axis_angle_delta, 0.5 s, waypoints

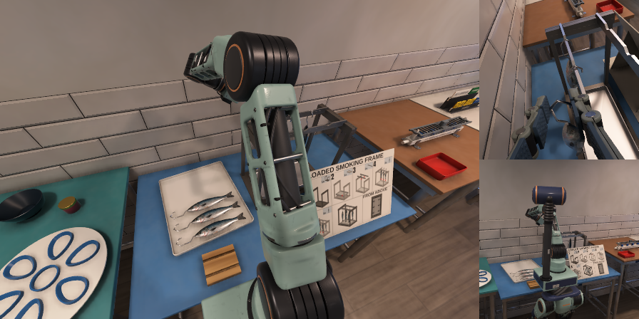R 604 -198 398, 0 -83 -56, -100 0 0, 29. Base. Head -19 44. Camera -2 108 742, 68 -24 -69, -33 -94 0

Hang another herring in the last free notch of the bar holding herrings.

position: -3.4 -0.1 -2.1; rotation: 0.41 -0.59 -0.70 0.5; gripper: 2.6
base: 0.0 0.0 0.0
